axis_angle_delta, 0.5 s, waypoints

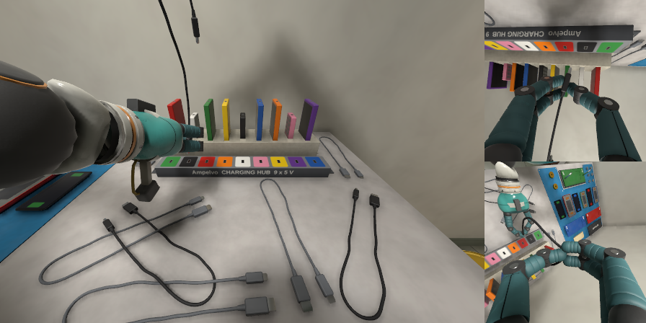R 511 106 410, 0 63 -77, 29 74 61, 0, tips 0 -7 130, 12 3 130, -12 4 130. L 491 106 121, 88 -16 -45, 16 99 -3, 0, tips 0 9 144, 12 -8 146, -12 -7 146. Base. Head 0 33. Camera 197 0 260, 84 0 -54, 0 -100 0

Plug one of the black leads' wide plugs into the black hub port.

right position: 0.3 -4.7 -7.8; rotation: -0.19 0.62 -0.76 16.0; thumb: 0.0 0.8 -0.5; index: 0.0 -0.4 -0.3; middle: 0.0 -0.6 -0.4
left position: 5.1 3.1 -4.0; rotation: -0.87 -0.13 0.48 14.3; thumb: 0.0 -2.3 -1.3; index: 0.0 2.0 -1.0; middle: 0.0 1.9 -0.9
base: 0.0 0.0 0.0
head: -0.1 0.0
